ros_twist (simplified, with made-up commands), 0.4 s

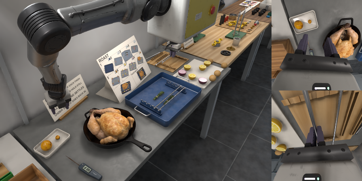R 327 -475 80, 1 -1 -100, 100 6 0, 7. L 266 533 229, 30 -6 -95, -22 -98 0, 50. Base. Camera -490 858 875, 54 -60 -60, -74 -67 0

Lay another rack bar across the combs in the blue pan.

right_twist: {linear: {x: -0.112, y: 0.207, z: 0.011}, angular: {x: 0.01, y: 0.01, z: -0.02}}
right_gripper: {position: 0.000}
left_twist: {linear: {x: 0.000, y: 0.000, z: 0.000}, angular: {x: 0.00, y: 0.00, z: 0.00}}
left_gripper: {position: 0.050}
cmd_vel: {linear: {x: 0.000, y: 0.000}, angular: {z: 0.000}}
